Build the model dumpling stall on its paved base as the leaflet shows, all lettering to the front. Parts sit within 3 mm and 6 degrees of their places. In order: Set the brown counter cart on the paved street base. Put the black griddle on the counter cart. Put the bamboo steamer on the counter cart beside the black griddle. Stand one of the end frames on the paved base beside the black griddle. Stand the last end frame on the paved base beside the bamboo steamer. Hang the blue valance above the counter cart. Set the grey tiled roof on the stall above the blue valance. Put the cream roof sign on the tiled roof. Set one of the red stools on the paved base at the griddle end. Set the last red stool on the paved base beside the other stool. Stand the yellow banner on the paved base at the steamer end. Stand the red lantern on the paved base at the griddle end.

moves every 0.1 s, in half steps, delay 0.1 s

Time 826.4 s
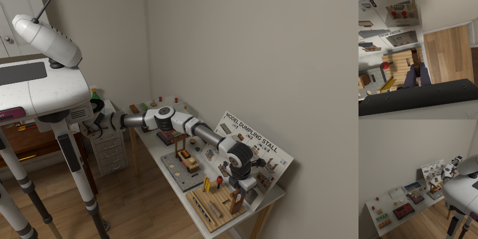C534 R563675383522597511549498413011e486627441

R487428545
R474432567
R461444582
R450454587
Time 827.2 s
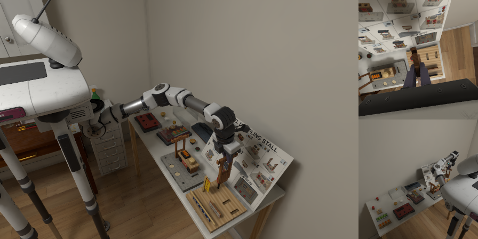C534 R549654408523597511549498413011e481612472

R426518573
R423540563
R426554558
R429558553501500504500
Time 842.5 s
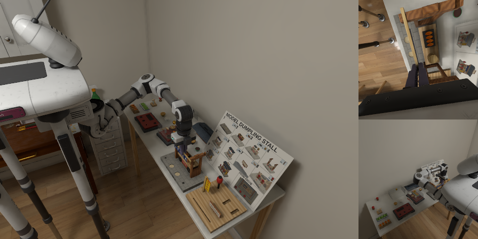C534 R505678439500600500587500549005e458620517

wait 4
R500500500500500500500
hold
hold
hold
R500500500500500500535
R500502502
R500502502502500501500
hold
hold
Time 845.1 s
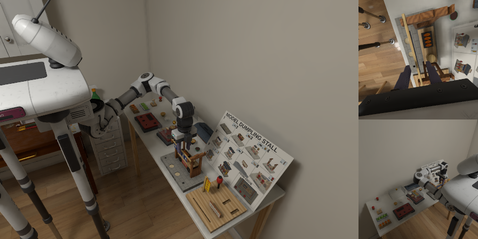C534 R506673442500600501587500549040e457618517

R543484594500502500500
R546492600
R546502602500502500500
R546510602
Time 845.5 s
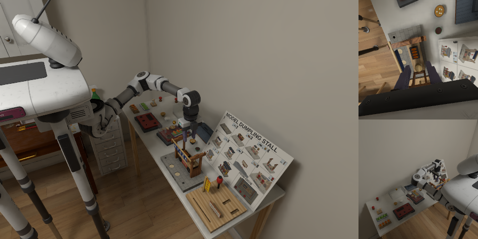C534 R514669459500600500588500548040e450619522

R546518600500502500500
R544520600
R545524598
R545526598502502500500
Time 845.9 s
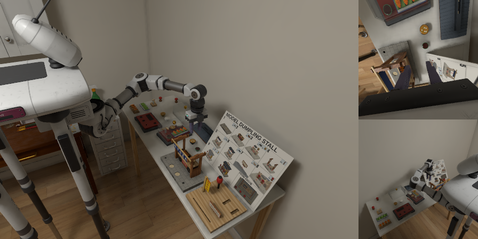C534 R524672479499600500588501547040e447623526

R545528598
R543532596
R543536596
R544540592500502498500
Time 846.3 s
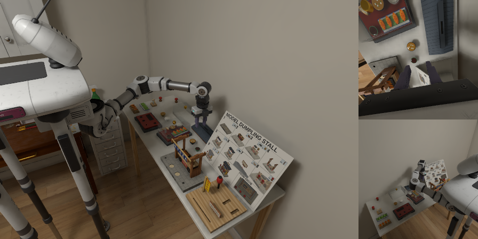C534 R533678499499600500589501546040e448627527

R543546590
R540550583
R535552574502502500500
R530546561
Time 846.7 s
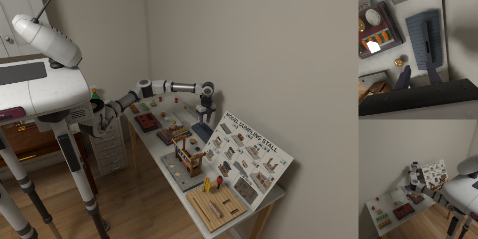C534 R541686517500600499589501546040e451633526

R521540544
R513532526
R507524511
hold
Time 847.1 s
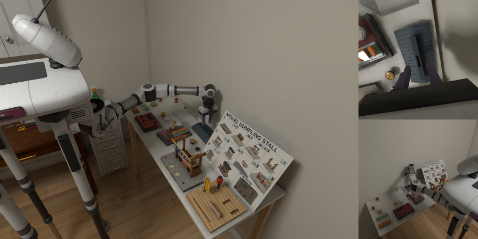C534 R546695527500600500589501545040e455638523

R502504500
hold
hold
hold
R499512496
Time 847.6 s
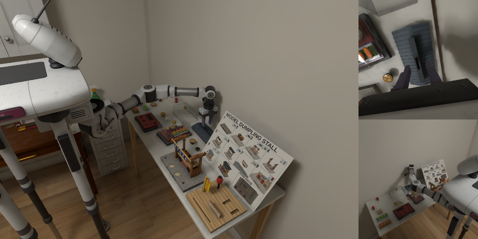C534 R546696527500600500589500545040e456639523

R500526494
R500540492
R500542492
R499536494
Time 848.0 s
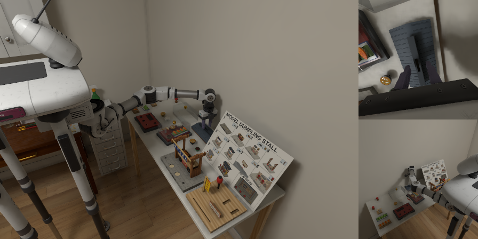C534 R546702526500600500589500545040e456641523

R500526498
R500514500
R500506500
hold
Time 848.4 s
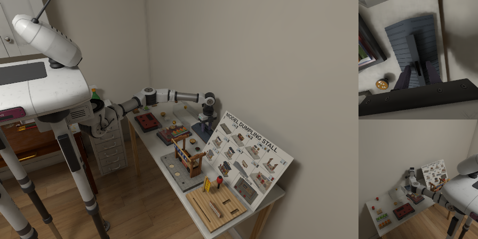C534 R546706525500600500589500545040e456644523

hold
R500500500500498498460
hold
R500500500500500500500
hold
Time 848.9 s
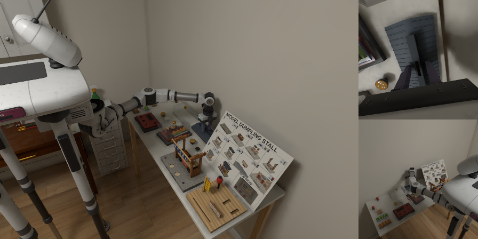C534 R546706525501600500589499546031e455644524

hold
hold
R500494500
R500482500
R500466500
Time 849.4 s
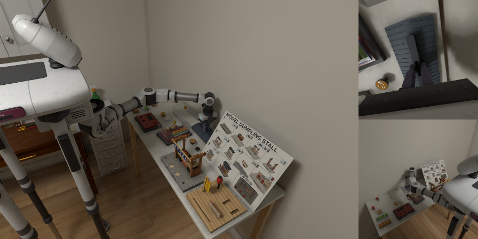C534 R546706525500600500589500545016e455644524

R500454500
R498438499
R495420495
R482408484
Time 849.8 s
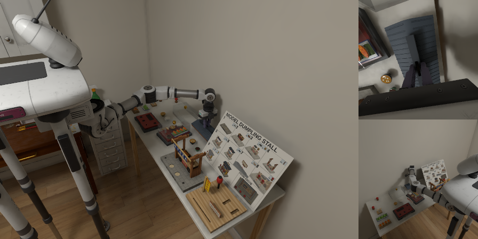C534 R546698525500600500589500545016e455639524

R465406470
R452410457
R444414450
R445418444
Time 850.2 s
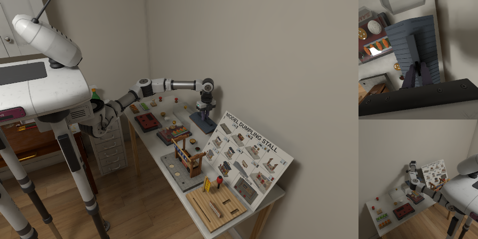C534 R540680520501600500589499545016e450630526

R445424438
R449430428500498500500
R453438419
R460448409e493474496
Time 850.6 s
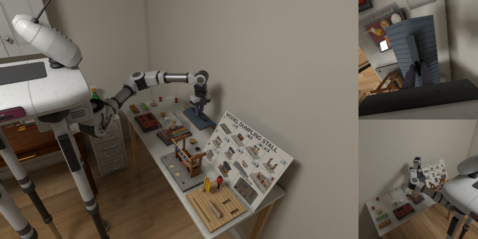C534 R529665508501600501589499546016e442621529

R467460401
R472468396
R474474391
R474484391498498500500
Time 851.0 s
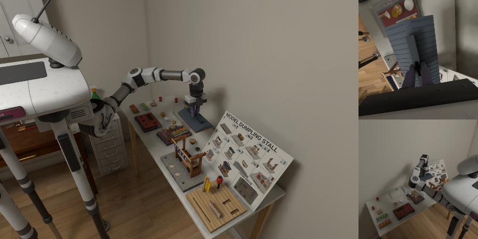C534 R521656489501600501589499546016e441615527

R472498391
R470512396
R469522403500498500500
R474526414
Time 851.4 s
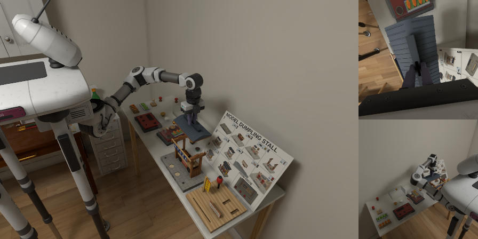C534 R516655467501600500588499547016e446612523

R483522424500498502500
R492518442
R495518464500498500500
R498514484
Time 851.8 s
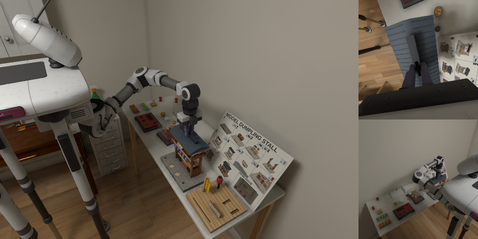C534 R512660452500600501588500548016e452611518

R499508496
hold
hold
hold
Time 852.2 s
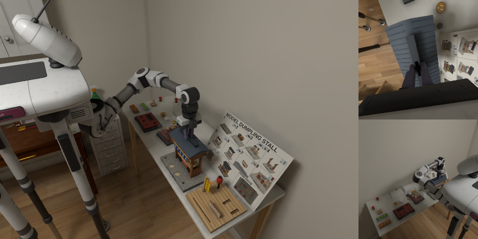C534 R511662450500600501587499549016e453612518

hold
R502500500
R502506500499500502500
R502510500
R500510500
R500508500
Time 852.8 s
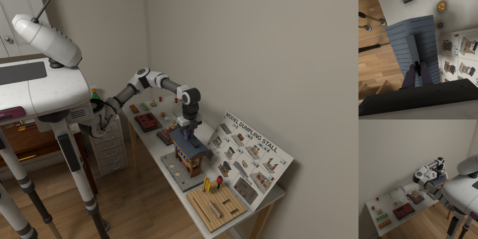C534 R512663450499600500587501549016e453613518

R500508500
R500510500
R500510500
R500510500
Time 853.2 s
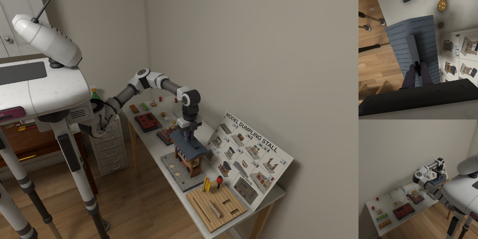C534 R512665450499600500587501549016e453614518

R500508500
R500506500
hold
hold
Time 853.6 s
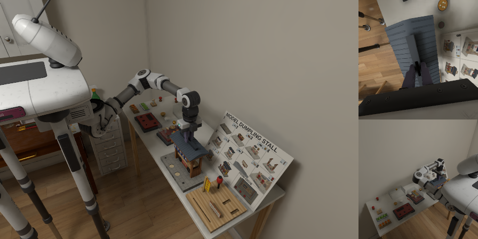C534 R512667450499600500587500549016e453614518

hold
R500502500500500500517
hold
hold
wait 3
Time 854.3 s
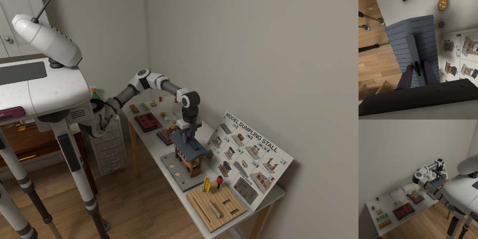C534 R512667450500600500587500549033e453615519

R500490500
R500476500
R502456493
R506440484
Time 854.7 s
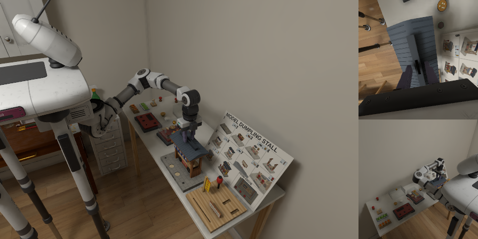C534 R512664450499600500587500549033e453614518

R515446461
R530470431
R540500405
R544520398
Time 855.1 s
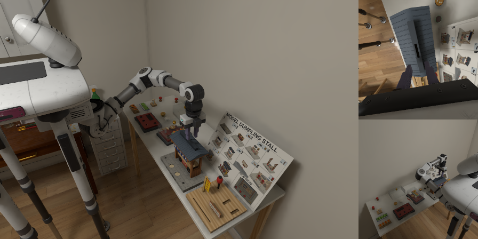C534 R516656440499600500587501549033e458609511

R541532401
R540542405
R540548405
R540552407
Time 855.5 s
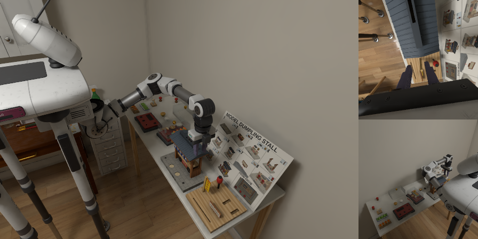C534 R524662420499600500587501549033e471611495

R539556410
R538558412
R536564415
R535570419
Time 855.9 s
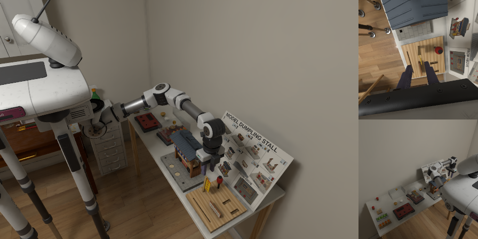C534 R532673402499600500587501549033e481617479

R532576424
R528578431500500498500
R524576447
R516572465
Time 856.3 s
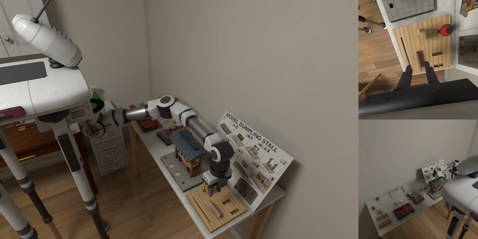C534 R538687387499600500587501549033e486626463

R510560481
R504544493
R503526497
hold
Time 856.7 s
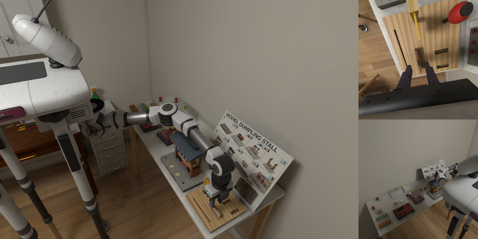C534 R539698383500600500587500549033e488632458

hold
hold
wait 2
R500512500500500500497
R498524500
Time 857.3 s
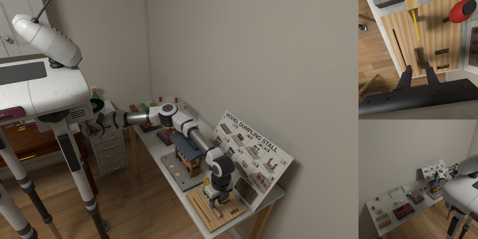C534 R540699383500600500587500549033e488633458

R498536500
R500538500
R500534500
R500526500
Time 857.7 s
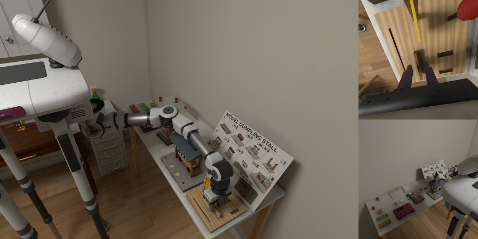C534 R539706383500600500587500549030e489636458

hold
R500504500
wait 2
R500500500500500498471
hold
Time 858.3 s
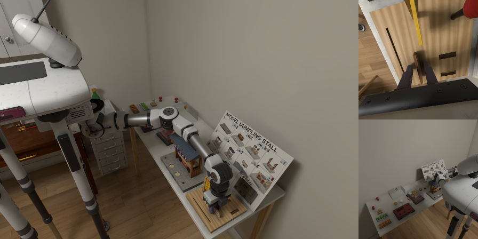C534 R539708383500600500587500549030e489638458

R500500500500500500500
hold
hold
hold
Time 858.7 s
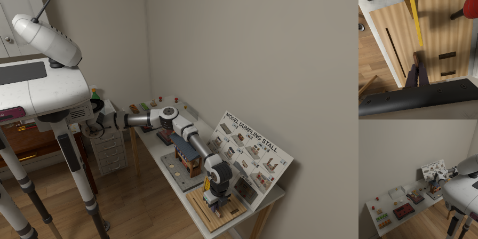C534 R540708383500600500587500549005e489638458

R500494500
R500482500
R500468500
R500456500
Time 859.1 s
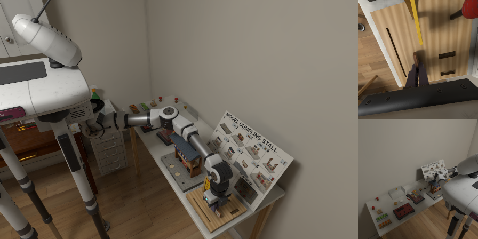C534 R539707383500600500587500549005e489637458

R500440500
R502420500
R499402504
R493392514
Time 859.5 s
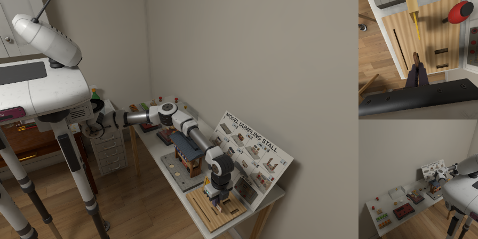C534 R540695383500600500587500549005e488631458

R486394533
R478402553
R471416571
R467426583
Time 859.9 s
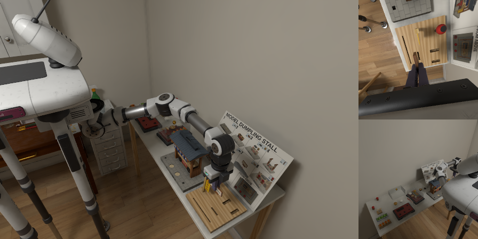C534 R537675389501600500587500549005e485620464

R463436590
R460444595
R457452598
R457456600
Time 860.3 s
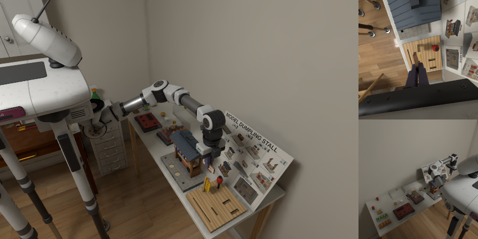C534 R530661407501600500587499549005e478612481

R458462602
R456466604
R456476604
R456488604
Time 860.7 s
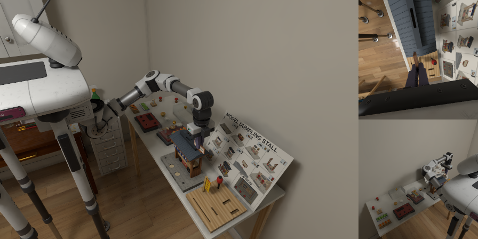C534 R521653427501600500587499549005e467607499

R462502594
R466512579
R477518555
R486522533
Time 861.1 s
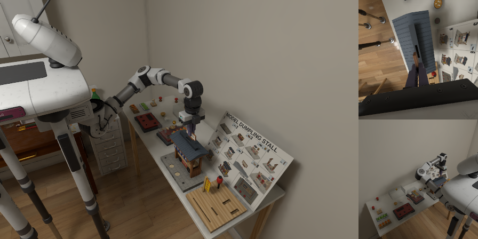C534 R513652445501600500587500549005e455608514

R495520514
hold
R500504500
R500500500
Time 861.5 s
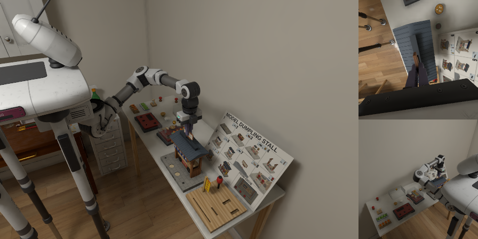C534 R512656450500600500587500549005e452610517

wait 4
R500502500
R501504504
R501508504
R500510502
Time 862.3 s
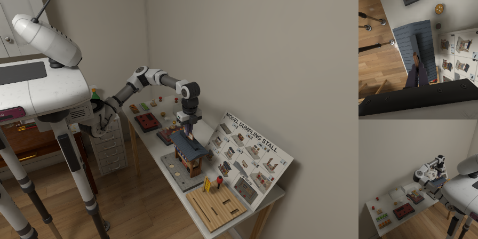C534 R512656450500600500587500549005e452610517

R500510500
R500510500
R500510500
R500510500
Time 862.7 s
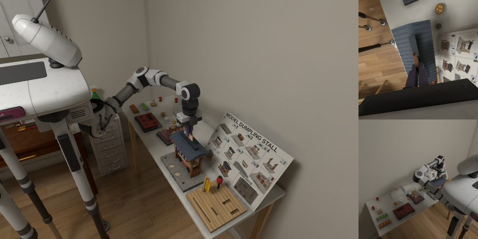C534 R512658450500600500587500549005e452611518

R500510500
R500510500
R500510500
R500510500
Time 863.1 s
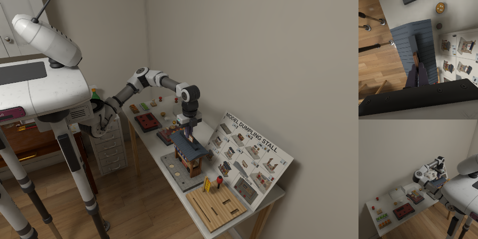C534 R512660450500600500587500549005e452612518

hold
hold
R500502500500500500540
R500502500500500500540
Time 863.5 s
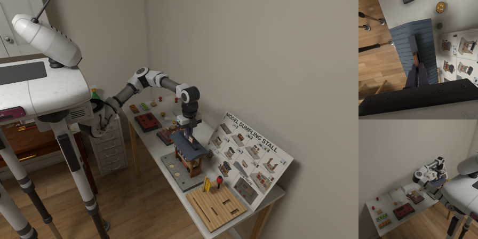C534 R512661450500600500587500549005e452612518

R500502500500500500540
R500502500500500500538
hold
hold
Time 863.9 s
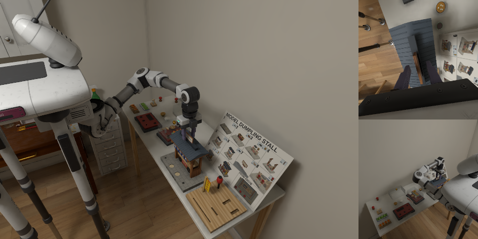C534 R512662450500600500587500549048e452612518

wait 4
R500496500
R500482500
R499468504
R496458516502500500500
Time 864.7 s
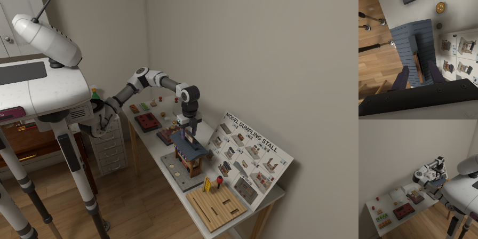C534 R512660450500600500587500549050e452612518

R492458535504500501500
R486468567505500503500
R481482596507500504500
R475492614508500506500
